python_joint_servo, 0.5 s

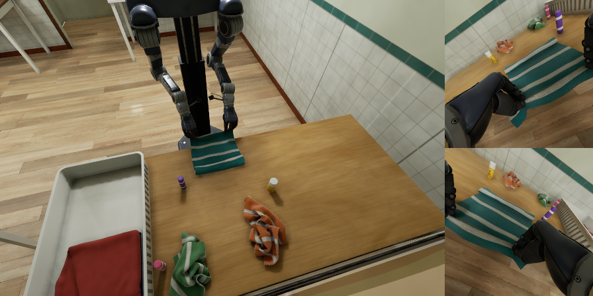R joints -2 -22 -17 107 -15 -39 25, 380 -83 843, 18 17 -97, 98 -1 18, 0, tips 13 40 124, 21 44 123, 3 54 126, -12 47 122, -28 49 110. L joints 28 -28 -30 108 1 -37 -5, 381 98 843, 17 -18 -97, -98 0 -18, 0, tips 16 -39 124, 21 -53 126, 4 -53 124, -12 -47 121, -28 -49 109. Torso joints 670. Base. Camera 1144 -122 1733, -58 15 -80, 26 96 -1
right.servo_j([-0.032, -0.381, -0.289, 1.873, -0.266, -0.684, 0.439])
right.gripper.move(0.000)
right.move_thumb(0.013, 0.040, 0.124)
right.move_index(0.021, 0.044, 0.123)
right.move_middle(0.003, 0.054, 0.126)
right.move_ring(-0.012, 0.047, 0.122)
right.move_little(-0.028, 0.049, 0.110)
left.servo_j([0.497, -0.483, -0.519, 1.886, 0.009, -0.652, -0.092])
left.gripper.move(0.000)
left.move_thumb(0.016, -0.039, 0.124)
left.move_index(0.021, -0.053, 0.126)
left.move_middle(0.004, -0.053, 0.124)
left.move_ring(-0.012, -0.047, 0.121)
left.move_little(-0.028, -0.049, 0.109)
torso.move(0.670)
base.move(0.000, 0.000, 0.000)

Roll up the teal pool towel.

right.servo_j([-0.032, -0.384, -0.289, 1.877, -0.268, -0.683, 0.439])
right.move_thumb(0.019, 0.072, 0.108)
right.move_index(0.019, 0.031, 0.117)
right.move_middle(0.005, 0.043, 0.121)
left.servo_j([0.497, -0.486, -0.519, 1.891, 0.007, -0.651, -0.093])
left.move_thumb(0.020, -0.070, 0.109)
left.move_index(0.019, -0.032, 0.117)
left.move_middle(0.004, -0.046, 0.122)
left.move_little(-0.028, -0.049, 0.110)
base.move(-0.009, 0.000, 0.000)
